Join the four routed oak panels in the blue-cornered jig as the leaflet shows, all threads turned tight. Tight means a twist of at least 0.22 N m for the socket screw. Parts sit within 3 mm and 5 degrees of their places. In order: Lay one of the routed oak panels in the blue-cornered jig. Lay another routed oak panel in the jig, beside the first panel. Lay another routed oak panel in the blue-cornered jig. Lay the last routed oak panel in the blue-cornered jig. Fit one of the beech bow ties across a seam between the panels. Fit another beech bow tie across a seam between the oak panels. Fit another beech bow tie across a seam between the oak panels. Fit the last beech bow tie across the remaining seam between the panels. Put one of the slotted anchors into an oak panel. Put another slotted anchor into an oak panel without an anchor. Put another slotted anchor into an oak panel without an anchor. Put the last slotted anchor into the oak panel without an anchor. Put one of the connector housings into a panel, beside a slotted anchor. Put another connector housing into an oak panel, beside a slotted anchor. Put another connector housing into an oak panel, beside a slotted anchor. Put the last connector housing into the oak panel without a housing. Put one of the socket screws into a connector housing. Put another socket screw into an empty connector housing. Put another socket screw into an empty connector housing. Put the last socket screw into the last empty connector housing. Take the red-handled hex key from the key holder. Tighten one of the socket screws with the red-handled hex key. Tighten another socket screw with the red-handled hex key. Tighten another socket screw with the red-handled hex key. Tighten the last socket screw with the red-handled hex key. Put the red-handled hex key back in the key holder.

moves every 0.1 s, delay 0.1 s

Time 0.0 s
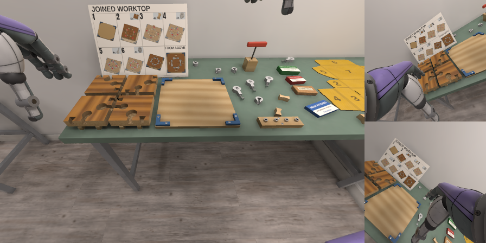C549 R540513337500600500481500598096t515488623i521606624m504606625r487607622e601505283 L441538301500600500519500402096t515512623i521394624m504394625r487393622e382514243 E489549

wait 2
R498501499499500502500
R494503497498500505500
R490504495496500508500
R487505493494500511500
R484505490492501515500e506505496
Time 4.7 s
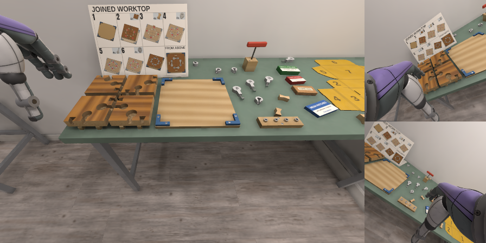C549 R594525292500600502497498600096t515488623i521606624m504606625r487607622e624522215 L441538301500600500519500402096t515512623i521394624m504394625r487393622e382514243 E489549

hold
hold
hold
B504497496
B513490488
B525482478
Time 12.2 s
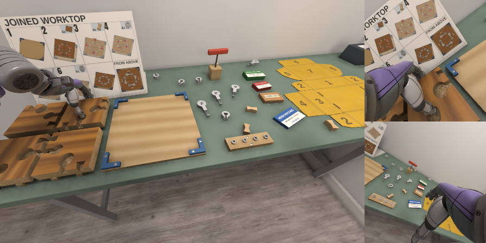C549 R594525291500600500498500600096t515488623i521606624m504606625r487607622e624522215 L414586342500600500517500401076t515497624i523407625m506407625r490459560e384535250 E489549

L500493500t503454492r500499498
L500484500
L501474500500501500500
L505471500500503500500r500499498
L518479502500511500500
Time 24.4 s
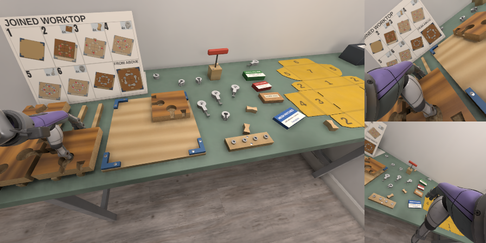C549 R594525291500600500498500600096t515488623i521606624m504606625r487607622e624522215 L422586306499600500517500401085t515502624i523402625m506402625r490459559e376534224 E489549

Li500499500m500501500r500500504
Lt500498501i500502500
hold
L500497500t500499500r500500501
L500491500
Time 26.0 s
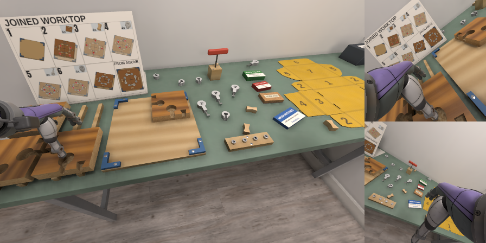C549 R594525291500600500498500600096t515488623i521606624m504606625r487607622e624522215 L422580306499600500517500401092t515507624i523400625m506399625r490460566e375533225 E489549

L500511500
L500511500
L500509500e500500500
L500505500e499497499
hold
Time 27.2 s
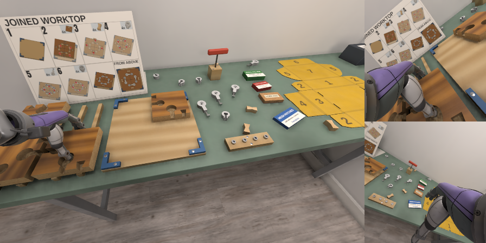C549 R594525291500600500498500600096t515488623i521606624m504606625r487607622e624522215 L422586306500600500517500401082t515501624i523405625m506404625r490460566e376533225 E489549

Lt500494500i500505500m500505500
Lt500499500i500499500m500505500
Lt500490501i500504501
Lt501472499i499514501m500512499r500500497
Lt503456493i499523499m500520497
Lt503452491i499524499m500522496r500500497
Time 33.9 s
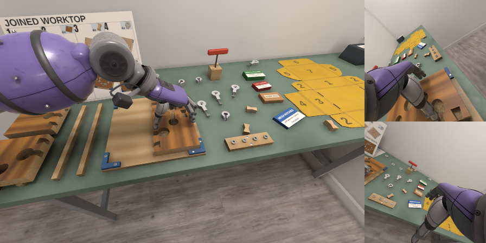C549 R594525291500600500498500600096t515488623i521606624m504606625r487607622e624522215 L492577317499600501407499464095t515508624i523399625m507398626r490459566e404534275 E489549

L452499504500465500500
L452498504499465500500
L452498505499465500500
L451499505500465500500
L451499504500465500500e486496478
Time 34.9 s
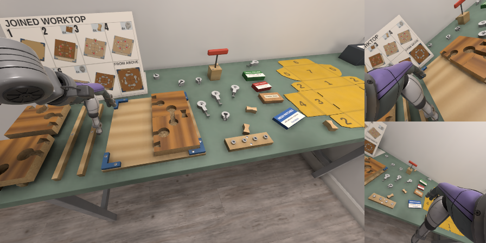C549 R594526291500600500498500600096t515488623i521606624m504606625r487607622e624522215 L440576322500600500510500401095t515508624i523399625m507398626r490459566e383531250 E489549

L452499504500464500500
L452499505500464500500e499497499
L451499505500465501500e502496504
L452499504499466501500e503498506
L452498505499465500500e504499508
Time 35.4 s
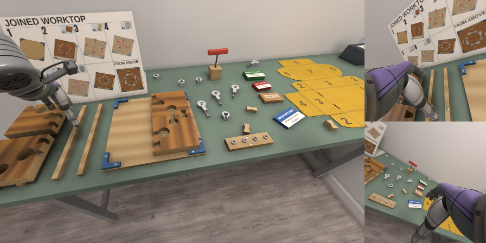C549 R594525291500600500498500600096t515488623i521606624m504606625r487607622e624522215 L413575324500600500570500428095t515508624i523399625m507398626r490459566e382530248 E489549

L452499505500465500500e505499510
L452499505500465501500
L455499504500467501500
L459499504500469500500
L465502504500474500500
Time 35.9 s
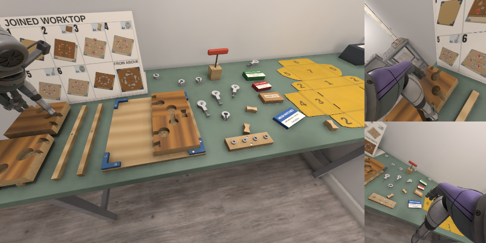C549 R594525291500600500498500600096t515488623i521606624m504606625r487607622e624522215 L387574327500600500599500486095t515508624i523399625m507398626r490459566e385531253 E489549

L472505503500480501500
L484510502500488501500
L493513501
L499510500500499500500
hold
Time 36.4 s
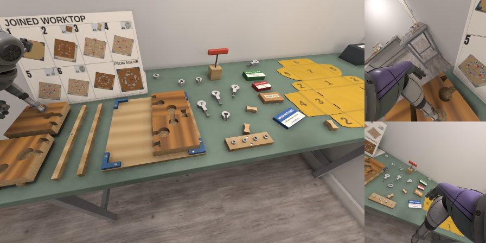C549 R594525291500600500498500600096t515488623i521606624m504606625r487607622e624522215 L374578328500600500598500517095t515508624i523399625m507398626r490459566e388532258 E489549

hold
hold
hold
L500504501
L501509501e501500502
L501512501500500501500
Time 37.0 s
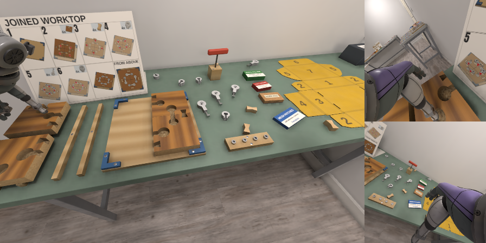C549 R594525291500600500498500600096t515488623i521606624m504606625r487607622e624522215 L374579328500600500598500518095t515508624i523399625m507398626r490459566e388533258 E489549

L500512500
L500512500
L500510500
hold
L500501500
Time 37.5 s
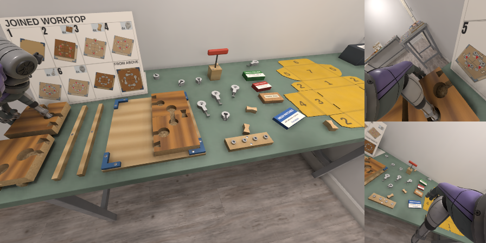C549 R594526291500600500498500600096t515488623i521606624m504606625r487607622e624522215 L375586328499600500598501518095t515508624i523399625m507398626r490459566e389535258 E489549

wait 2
Lt500494500i500505500m500504499
hold
Lt500495500i500505500m500505500
Lt500495500i500505500m500506500
Lt500495500i500505500m500506500
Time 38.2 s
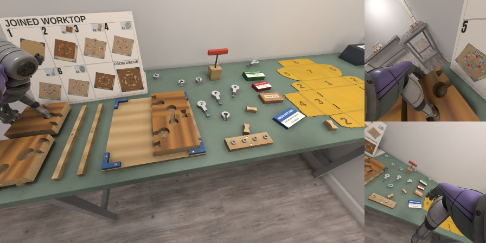C549 R594526291500600500498500600096t515488623i521606624m504606625r487607622e624522215 L375586328499600500598501518085t515503624i523403625m507402625r490459566e389535258 E489549

Lt500495500i500499500m500505500
Lt500491501i500504501
Lt501473500i499513501m499512500r500500498
L500500500t502457495i499522500m499521498r500500497
Lt503453493i499524500m499523497
Lt503453492i499524499m500524497r500500497
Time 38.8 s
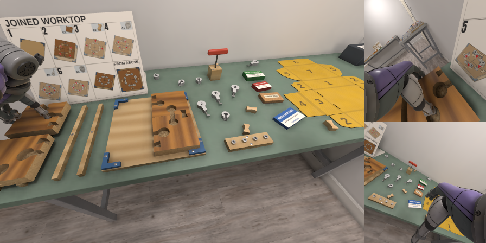C549 R594526291500600500498500600096t515488623i521606624m504606625r487607622e624522215 L375586328499600500598501518076t515498625i523407626m506407625r490459563e389535258 E489549

Lr500500497
hold
Lr500499497
hold
hold
L500493500i498525499r500499498
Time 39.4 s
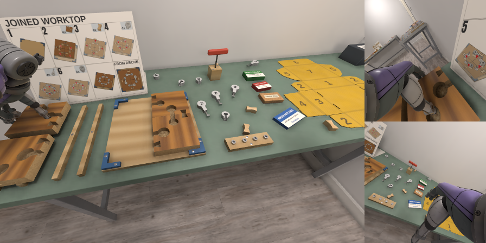C549 R594526291500600500498500600096t515488623i521606624m504606625r487607622e624522215 L375586328500600500598500518076t515498625i524407625m507407625r490459559e389535258 E489549

L500486500
L500477500
L503471501500502500500
L515477504500509500500
L529487507500516500500e499493499
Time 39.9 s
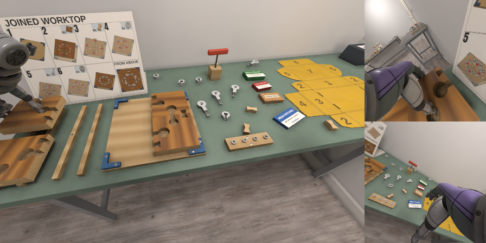C549 R594526291500600500498500600096t515488623i521606624m504606625r487607622e624522215 L375578328499600500599501517076t515498625i523407625m507407625r490457557e388532258 E489549

L541495510500523500500e500496500
L550496513500529499500e501498501
L554497514500531499500e503498504
L557499514500533500500e504499506
L558498515500534500500e507499510
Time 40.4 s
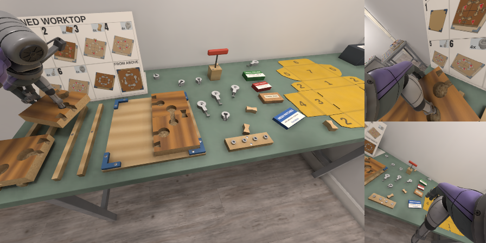C549 R594526291500600500498500600096t515488623i521606624m504606625r487607622e624522215 L398574334499600500596501472076t515498625i523407625m507407625r490457557e389530259 E489549

L557498515500533499500e508499511
L558497515500534499500e510499513
L558498514500534500500e512499515
L556497514500532499500e512499514
L554497514500531499500e514500515
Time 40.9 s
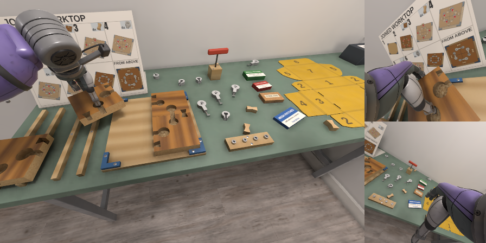C549 R594525291500600500498500600096t515488623i521606624m504606625r487607622e624522215 L429573342499600501560501420076t515498625i523407625m507407625r490457557e394529265 E489549

L547499512500527499500e513501513
L538503510500522499500e511502511
L523512506500514499500
L510521503500507500500
L503522501
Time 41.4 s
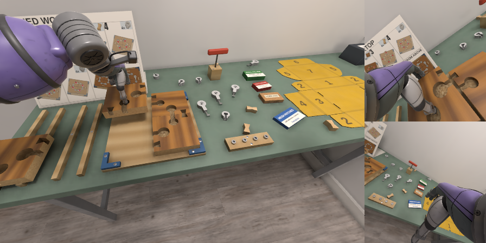C549 R594525291500600500498500600096t515488623i521606624m504606625r487607622e624522215 L452575347499600501519501402076t515498625i523407625m507407625r490457557e400531272 E489549

L500517500
L500509500
hold
hold
hold
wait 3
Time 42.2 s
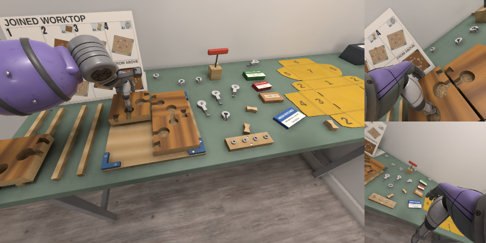C549 R594525291500600500498500600096t515488623i521606624m504606625r487607622e624522215 L453583348499600501517501401076t515498625i523407625m507407625r490457557e401535272 E489549

L502501499
L504503499
L504504499
L502505500
L501506500
L500505500
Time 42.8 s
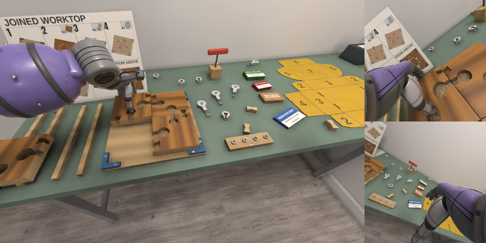C549 R594525291500600500498500600096t515488623i521606624m504606625r487607622e624522215 L454585347499600501517501401076t516498625i523407625m507407625r490457557e401536272 E489549

L500503500
hold
hold
L500499499
L500499499500501500500
hold
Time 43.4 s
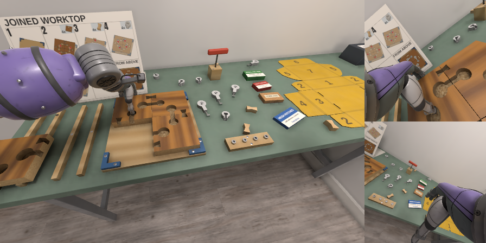C549 R594525291500600500498500600096t515488623i521606624m504606625r487607622e624522215 L454587347499600501517501401076t516498625i523407625m507407625r490457557e401537272 E489549

Lt501454491i499525499r500499499
hold
hold
hold
hold
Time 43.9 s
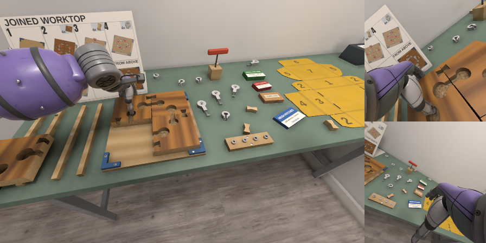C549 R594525291500600500498500600096t515488623i521606624m504606625r487607622e624522215 L454587347499600501516501401076t514498624i524407625m507407625r490456556e401537272 E489549

hold
hold
L501499500t504454492
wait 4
L500499501500499500500
L500499501500498500500
L500499501500498500500
hold
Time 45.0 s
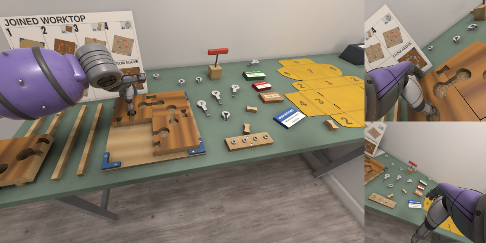C549 R594525291500600500498500600096t515488623i521606624m504606625r487607622e624522215 L454587348499600501518501402076t515498624i524407625m507407625r490456556e402537273 E489549

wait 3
L500501500t502476499i499512500m499512499
Lt500501500i500501500m500501500
Li500499500m500499500
Lt500501500i500498500m500498500
Lt500501500i500498500m500498500
Lt500501500i500497500m500497500
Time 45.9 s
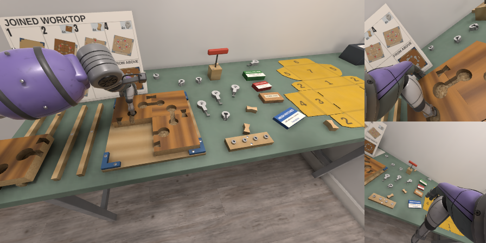C549 R594525291500600500498500600096t515488623i521606624m504606625r487607622e624522215 L454587348499600501518501402082t515501624i524404625m507404625r490456556e402537273 E489549

Lt500508499i500494500m500492500r500502504
L500499500t500507500m500494500r500503506
L500498500m500497500r500503507
L500496500r500501505
L500491500t501499500r500500504
L498485498m499500500e498490499
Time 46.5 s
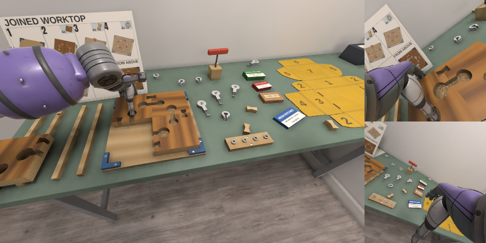C549 R594525291500600500498500600096t515488623i521606624m504606625r487607622e624522215 L454586348499600501518501402096t514509624i524398625m507398625r490460563e402537273 E489549

L488481491e489486491
L476480483r500500501
L463486474
L454494468
L450498464
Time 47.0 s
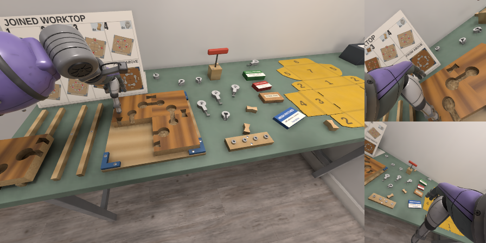C549 R594525291500600500498500600096t515488623i521606624m504606625r487607622e624522215 L444577341499600501518501402095t515508624i524398625m506398625r490460566e393532265 E489549

L451497464e471496448
L452498465
L451498465499500499500
L450498464
L451497465499501500500
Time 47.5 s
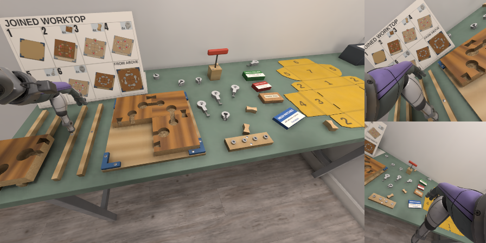C549 R594526291500600500498500600096t515488623i521606624m504606625r487607622e624522215 L417576321500600501519501402095t515508624i524398625m506398625r490460566e378532235 E489549

L450497464
L452498465
L457500469
L464504474
L477510484
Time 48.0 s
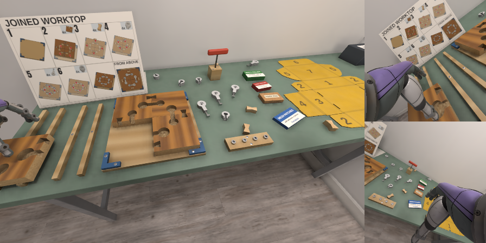C549 R594526291500600500498500600096t515488623i521606624m504606625r487607622e624522215 L391575303500600500517500402095t515508624i524398625m506398625r490460566e375530206 E489549

L490513494
L498510499
hold
hold
L500499500
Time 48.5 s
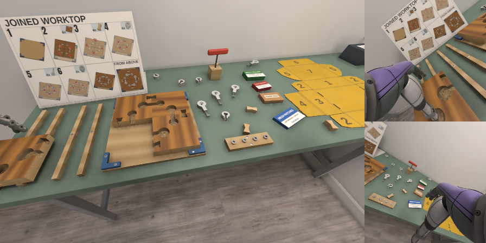C549 R594526291500600500498500600096t515488623i521606624m504606625r487607622e624522215 L385579299500600500518500402095t515508624i524398625m506398625r490460566e376529201 E489549

hold
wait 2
L500504500
L500508500
L500511501
L500512500
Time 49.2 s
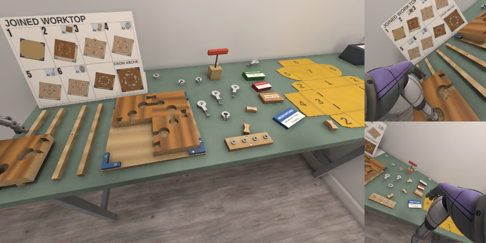C549 R594526291500600500498500600096t515488623i521606624m504606625r487607622e624522215 L385581299500600500518500402095t515508624i524398625m506398625r490460566e376529201 E489549

L500511500
L500509500
hold
L500502500500501500500
L500500500
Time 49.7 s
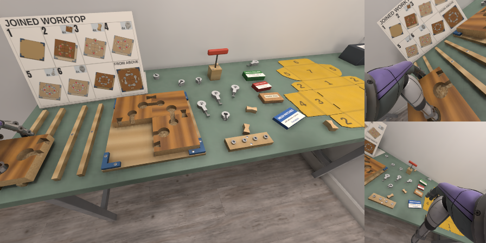C549 R594526291500600500498500600096t515488623i521606624m504606625r487607622e624522215 L385586299500600500517500402095t515508624i524398625m506398625r490460566e376530201 E489549

hold
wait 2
Lt500493500i500506500m500505500
hold
Lt500494500i500505500m500505500
Lt500494500i500505500m500505500
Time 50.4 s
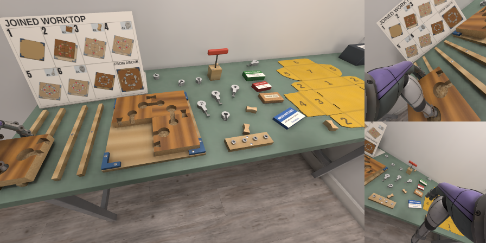C549 R594526291500600500498500600096t515488623i521606624m504606625r487607622e624522215 L385586299500600500517500401084t515502624i524404625m506402625r490460566e376530201 E489549

Lt500493500i500505500m500505500
Lt500498500i500501500m500505500
Lt500490501i500504501
Lt501472499i499513501m500512499r500500498
Lt502456494i498522500m500520498r500500497
Lt503451491i498525499m500523497
Li498526499m500524497r500500497
Lr500500497
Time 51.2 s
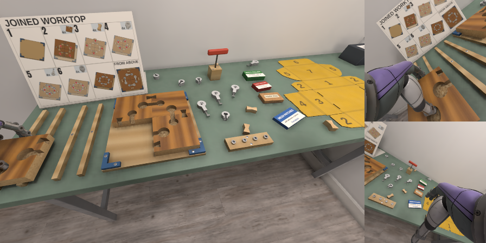C549 R594526291500600500498500600096t515488623i521606624m504606625r487607622e624522215 L385586299500600500517500401077t515498624i524406625m506406625r490460564e376530201 E489549

hold
Lr500499497
hold
hold
L500495500r500499497
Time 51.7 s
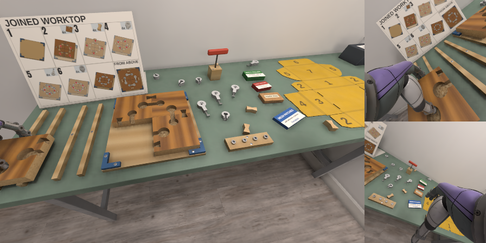C549 R594526291500600500498500600096t515488623i521606624m504606625r487607622e624522215 L385586299500600500517500401076t515497624i524406625m506406625r490459559e376530201 E489549

L500489500
L500480500
L500475500
L500477500
L500484500
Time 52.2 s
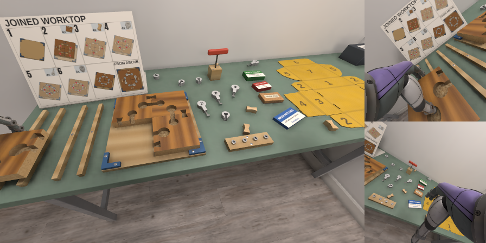C549 R594526291500600500498500600096t515488623i521606624m504606625r487607622e624522215 L385579299500600500517500401076t515497624i524406625m506406625r490458556e376529201 E489549

hold
L500497500
hold
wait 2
B500497500
B500494500
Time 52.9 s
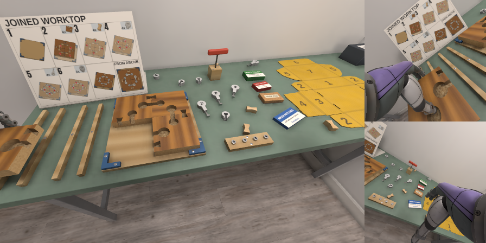C549 R594526291500600500498500600096t515488623i521606624m504606625r487607622e624522215 L385575299500600500517500401076t515497624i524406625m506406625r490458556e376529201 E489549

B500490500
B499487500
B499484500
B500482500
B500479500
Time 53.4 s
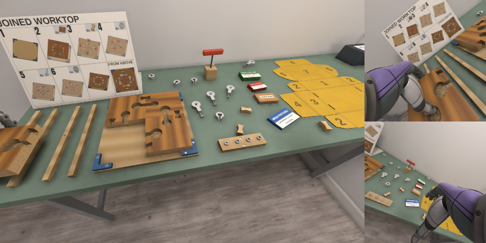C549 R594526291500600500498500600096t515488623i521606624m504606625r487607622e623522215 L385575299500600500517500401076t515497624i524406625m506406625r490458556e375529201 E489549

B500476500
B500474500
B500472500
B500470501
B500467501
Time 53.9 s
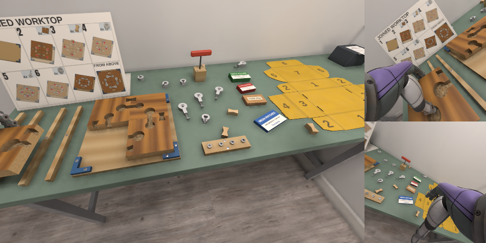C549 R594526291500600500498500600096t515488623i521606624m504606625r487607622e622522215 L385575299500600500517500401076t515497624i524406625m506406625r490458556e374529200 E489549

B499466500
B499464500
B500463500
B500462500
B500462500
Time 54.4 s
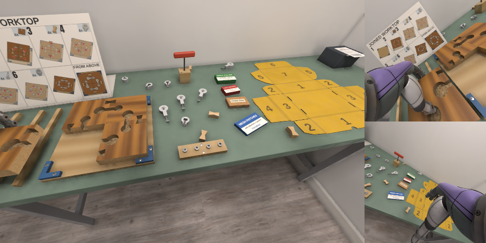C549 R594526291500600500498500600096t515488623i521606624m504606625r487607622e622522215 L385575299500600500517500401076t515497624i524406625m506406625r490458556e374529200 E489549

B499461500
B499460500
B500460500
B500461500
B500462500
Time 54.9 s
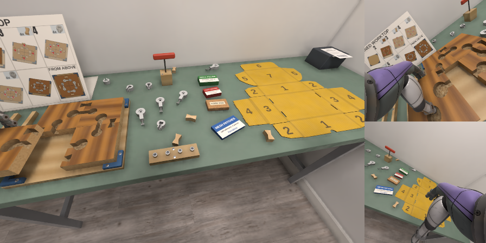C549 R594526291500600500498500600096t515488623i521606624m504606625r487607622e621522214 L385575299500600500517500401076t515497624i524406625m506406625r490458556e374529200 E489549

B500463501
B500463501
B499464500
B499467500
B500469500
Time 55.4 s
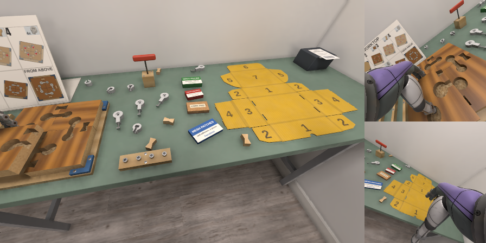C549 R594526291500600500498500600096t515488623i521606624m504606625r487607622e622522214 L385575299500600500517500401076t515497624i524406625m506406625r490458556e374529200 E489549

B500471500
B500473500
B500475500
B500478500
B499481500
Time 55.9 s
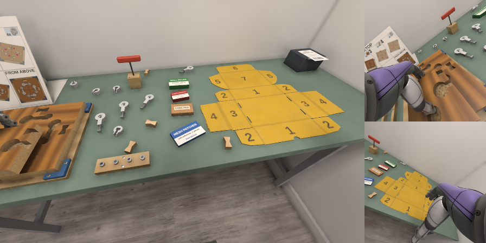C549 R594526291500600500498500600096t515488623i521606624m504606625r487607622e622522215 L385575299500600500517500401076t515497624i524406625m506406625r490458556e375529200 E489549

B499484500
B500486500
B500490500
B500493500
hold
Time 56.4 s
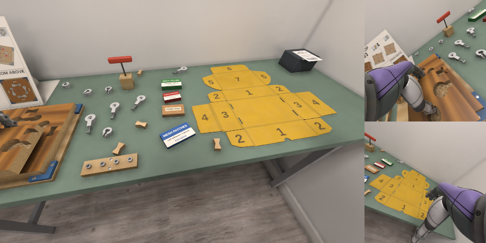C549 R594526291500600500498500600096t515488623i521606624m504606625r487607622e623522215 L385575299500600500517500401076t515497624i524406625m506406625r490458556e375529200 E489549

hold
hold
hold
hold
L500492500
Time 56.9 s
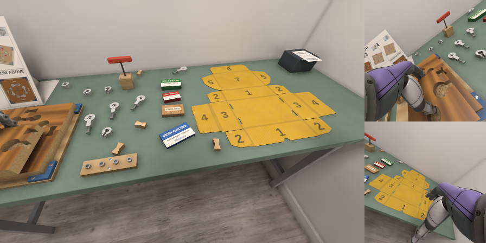C549 R594526291500600500498500600096t515488623i521606624m504606625r487607622e624522215 L385575299500600500517500401076t515497624i524406625m506406625r490458556e376529201 E489549

L500484500
L500476500500499500500
L498473499500496500500
L491484497499487500500
L483497495499477500500
